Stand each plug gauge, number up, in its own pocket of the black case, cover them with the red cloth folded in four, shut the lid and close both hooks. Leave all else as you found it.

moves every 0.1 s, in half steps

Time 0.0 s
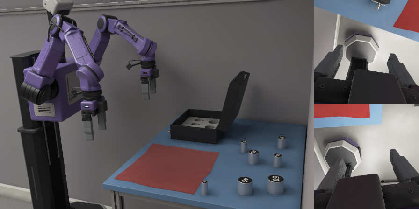C517 R440614544500600500473500404094e404523611 L487606639500600500473500404094e437527703

hold
R500496500 L500496500
R500488500e500488500 L500488500e500488500
R500472500e500472500 L500472500e500472500
R500456500e500456500 L500456500e500456500
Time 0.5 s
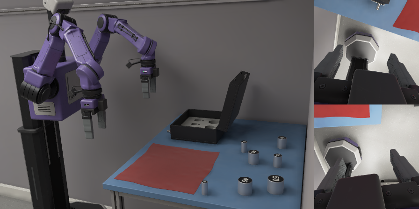C517 R440611544500600500473500404094e404522611 L487604639500600500473500404094e437526703

R500442502e498446502 L500440500e500446502
R500432502e496440501 L500432502e498440502
R500432500e496438501 L500432500e498438502
R500432500e498438502 L500432502e498438500
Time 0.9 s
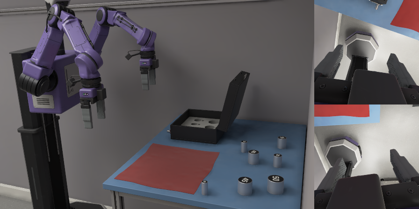C517 R440603544500600500473500404094e404513611 L487595639500600500473500404094e437518703

R500436500e500440500 L500436500e500440500
R500440500e500440500 L500440500e500440500
R500442500e500440500 L500442500e500440500
R500442500e500440500 L500442500e500440500
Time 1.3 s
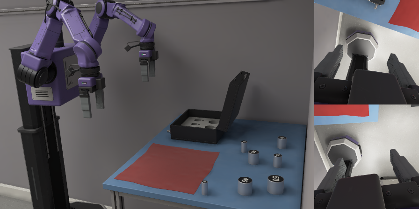C517 R440592544500600500473500404094e404504611 L487585639500600500473500404094e437508703

R500440500e500440500 L500440500e500440500
R500440500e500440500 L500440500e500440500
R500440500e500440500 L500440500e500440500
R500440500e500440500 L500440500e500440500
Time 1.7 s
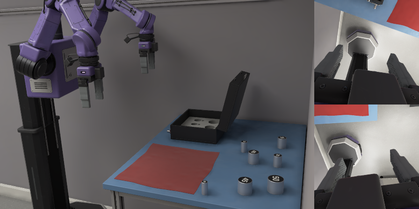C517 R440583544500600500473500404094e404495611 L487576639500600500473500404094e437499703

R500442500e500440500 L500442500e500440500
R500444500e502440500 L500444500e500440500
R500450500e504442499 L500452500e502442498
R498462500e504454499 L500464500e502452498
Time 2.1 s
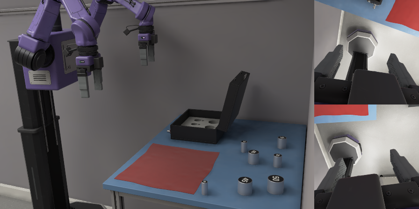C517 R440575544500600500473500404094e404486611 L487567639500600500473500404094e437490703

L500478500
hold
hold
hold
hold
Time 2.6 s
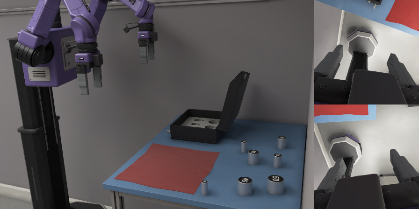C517 R440573544500600500473500404094e404482611 L487566639500600500473500404094e437487702

B505500499
B514500498
R504500501 L502500500 B525500497
B534500496
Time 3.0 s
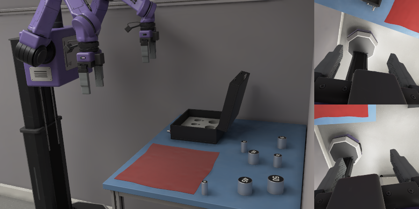C517 R443572543500600500472500404094e409482610 L490565638501600500472500404094e442487701

B543500494
B551500492
B558499491
B563499491
